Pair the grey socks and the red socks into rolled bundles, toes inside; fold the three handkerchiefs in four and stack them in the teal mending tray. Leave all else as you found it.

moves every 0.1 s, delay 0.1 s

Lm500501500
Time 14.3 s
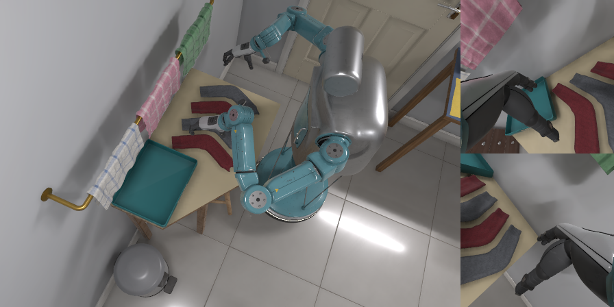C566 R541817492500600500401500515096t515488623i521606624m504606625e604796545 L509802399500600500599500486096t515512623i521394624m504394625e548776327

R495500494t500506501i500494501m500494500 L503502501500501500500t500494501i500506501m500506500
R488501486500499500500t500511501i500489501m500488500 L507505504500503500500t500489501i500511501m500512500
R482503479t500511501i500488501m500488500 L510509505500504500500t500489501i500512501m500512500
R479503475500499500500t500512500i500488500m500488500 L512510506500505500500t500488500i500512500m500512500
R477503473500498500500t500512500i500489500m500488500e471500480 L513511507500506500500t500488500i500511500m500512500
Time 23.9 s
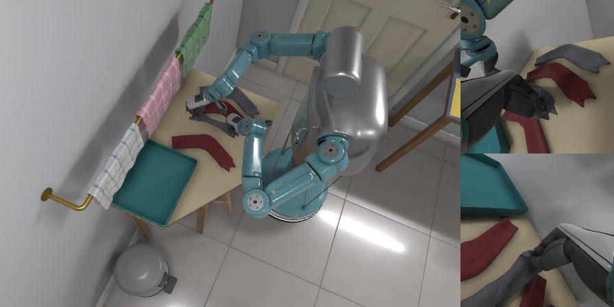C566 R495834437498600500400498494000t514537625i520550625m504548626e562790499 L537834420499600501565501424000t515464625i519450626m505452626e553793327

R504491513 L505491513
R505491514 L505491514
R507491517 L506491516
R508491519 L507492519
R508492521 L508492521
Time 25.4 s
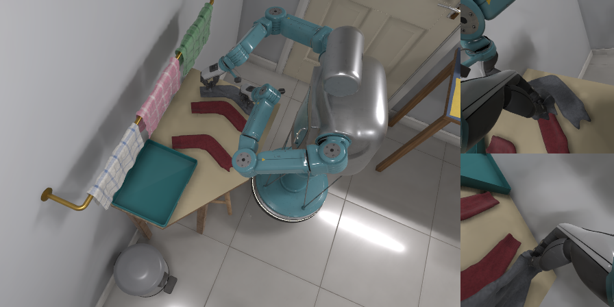C566 R510829472497600500400497494000t514537625i520550625m504548626e578787531 L552829455499600501565501424000t515464625i519450626m505452626e544795366

R510508526 L510508525
R509507523 L509508523
R508507519 L507507519
R504505511 L504504511
hold
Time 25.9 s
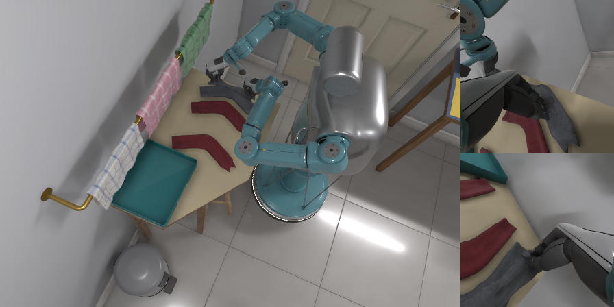C566 R515833484498600500400498495000t514537625i520550625m504548626e588787540 L556833466499600501565501424000t515464625i519450626m505452626e547797378

R500500500 L500500500
hold
hold
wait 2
R501504502 L501504502
R501508504 L502509504
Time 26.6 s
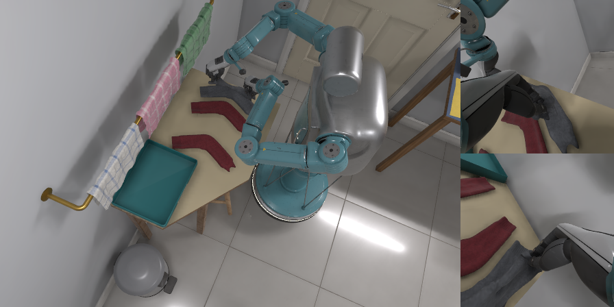C566 R515833484498600500400498495000t514537625i520550625m504548626e589787541 L556833467499600502565502424000t515464625i519450626m505452626e547798379

R501511503 L501510503e501501502
R500510499 L500509499
R498509495 L498509495
R497509493 L497509493
R497510493 L497510493
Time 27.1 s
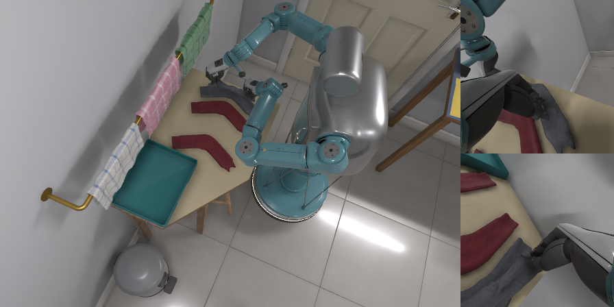C566 R515838484498600500400498495000t514537625i520550625m504548626e590789540 L556838467499600501565502424000t515464625i519450626m505452626e548799379

R498511493 L498511493
R498511493 L498512493
R498512494 L498512494
R498512495 L498512495
R499513496 L498512496
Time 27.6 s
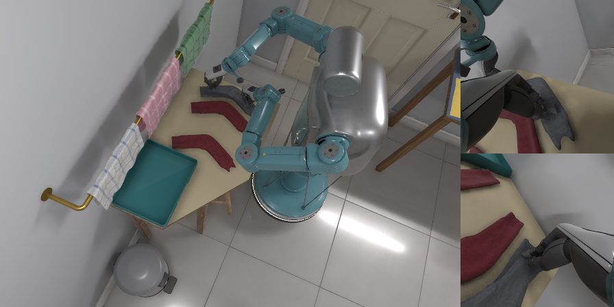C566 R513844480498600500400498494000t514537625i520550625m504548626e588792537 L555844463499600501565502424000t515464625i519450626m505452626e548802374

R499512498 L499512497
R499511498 L499511498
R499508499 L500509499
R500506500 L500506500
R500504500 L500503500
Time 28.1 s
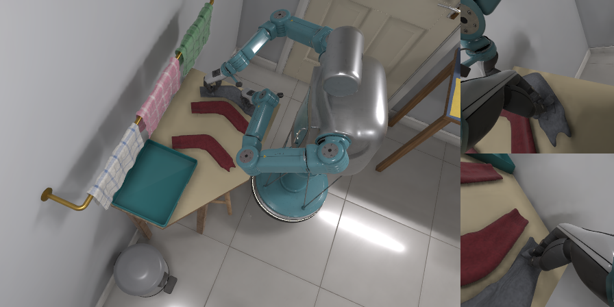C566 R513849479498600500400498495000t514537625i520550625m504548626e587795536 L555849462499600501565502424000t515464625i519450626m505452626e550805372

R500502500
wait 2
Rt502517494i500490496m500497498 L500501500t502483494i501511496m499503498
R500501500t501503498i502506502m499510500 L500502500t501497497i502496500m499490500
R499501500t501486499i502519501m500522500 Lt500513499i502481501m499478500
R498501500t501481499i501524501m500526500 L501500499t500519499i501476500m500475501
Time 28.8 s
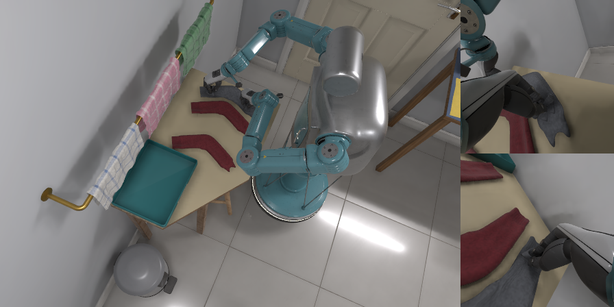C566 R513850479498600500400498495000t514536625i520550626m504550625e587795536 L555850462499600501565502424000t515464625i520449626m504451626e550805372

R497500500t500480500i500520499 L502500498t500519500i500478499m500484499
R497500500t500489500i500513499 L502500497t500510500i500483497m500489499
R497500500t500496500i500505499 L502500497i500494499
R497500499 L502500498i500499500
R497500499 L502500498
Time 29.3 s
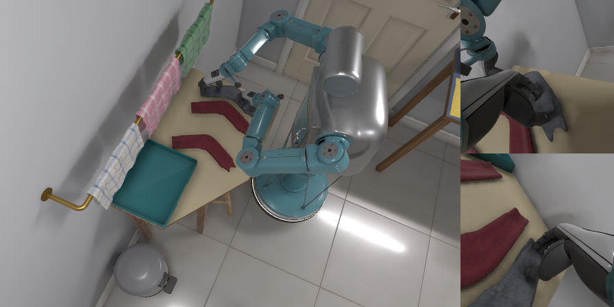C566 R511850479498600500400498495043t515517624i521576626m504576625e587795535 L555850461499600502565502424044t515483624i521422625m504425625e550806371

R497500500 L502500498
R497500500 L502500498
R497500500 L502500498
R497500500 L502500498
R497500500 L502500498
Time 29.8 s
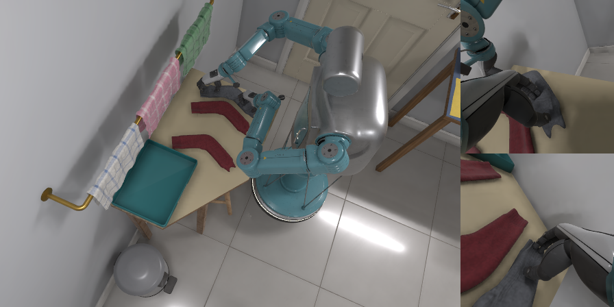C566 R510850479498600500400498495044t515517624i521576625m504576625e586795534 L557850460499600501565502424044t515483624i521424625m504423625e550806370

R497500499 L502500498
L502500498
R498500500 L501501498
R497500500 L501501498
L501500498
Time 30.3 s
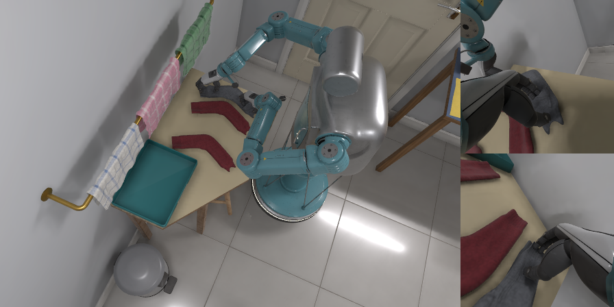C566 R509850479498600500400498495044t515517624i521576625m504576625e585795534 L557850459499600501565502424044t515483624i521424625m504423625e550806369

hold
hold
hold
R500496499 L500495500e496494501
R499491498 L500490499
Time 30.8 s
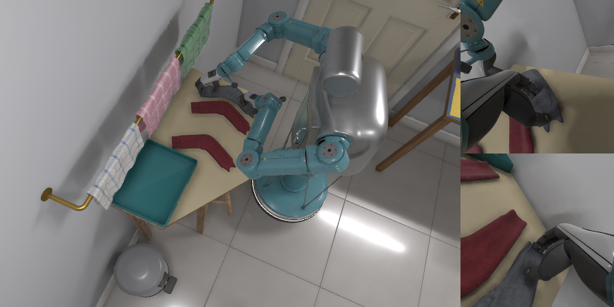C566 R508850479498600500400498495044t515517624i521576625m504576625e585795533 L558850458499600501565502424044t515483624i521424625m504423625e550806369

R499488497 L498488497
R498488495 L497488495
R497488492 L496489493
R496489489 L495490490
R495491486 L493491487
